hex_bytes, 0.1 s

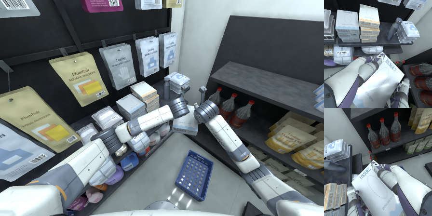R 152 477 437, -56 65 52, 83 46 32, 30, tips 69 87 87, 32 128 112, 6 137 117, -21 129 112, -45 110 97. L 141 478 440, 70 65 28, 66 -45 -60, 29, tips 68 -88 86, 31 -126 113, 5 -138 117, -21 -129 111, -45 -109 96. Base. Head 0 45. Camera 1494, 0 71 71, 100 0 0

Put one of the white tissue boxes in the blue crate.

800800800800800800B60800800800800800800800800800800800800800800800800800800800800800B6F8008008008008008008008008008008008008008008008008007E4800800
